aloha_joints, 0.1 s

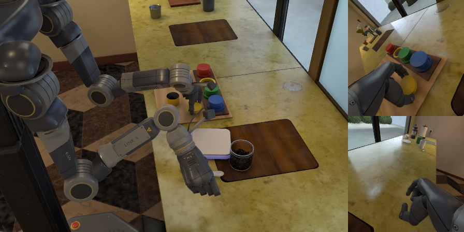R joints 16 15 -22 104 -31 -94 90, 501 -298 98, 41 5 -91, 9 -100 -1, 12, tips 17 28 106, 18 66 108, 6 43 75, -10 40 66, -21 39 59. L joints -24 29 1 76 -38 -99 78, 527 142 38, 0 0 -100, -45 -89 0, 51, tips 15 -14 124, 24 -79 125, 6 -81 125, -10 -40 60, -21 -40 54. Torso joints 703. Base. Camera 332 -929 887, 8 77 -63, 99 -14 -5
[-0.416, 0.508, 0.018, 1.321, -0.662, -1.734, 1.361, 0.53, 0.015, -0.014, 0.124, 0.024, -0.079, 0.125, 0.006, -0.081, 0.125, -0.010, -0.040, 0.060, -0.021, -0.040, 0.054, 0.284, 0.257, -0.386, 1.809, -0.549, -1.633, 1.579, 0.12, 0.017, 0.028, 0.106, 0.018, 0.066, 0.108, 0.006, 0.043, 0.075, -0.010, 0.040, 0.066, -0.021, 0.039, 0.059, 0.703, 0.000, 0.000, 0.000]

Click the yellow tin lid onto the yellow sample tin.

[-0.395, 0.511, 0.015, 1.418, -0.667, -1.793, 1.271, 0.38, 0.016, -0.027, 0.122, 0.023, -0.073, 0.125, 0.006, -0.073, 0.124, -0.010, -0.041, 0.057, -0.021, -0.040, 0.052, 0.284, 0.256, -0.386, 1.810, -0.550, -1.633, 1.579, 0.12, 0.017, 0.028, 0.106, 0.018, 0.065, 0.108, 0.006, 0.043, 0.075, -0.010, 0.040, 0.066, -0.021, 0.039, 0.059, 0.703, 0.000, 0.000, 0.000]
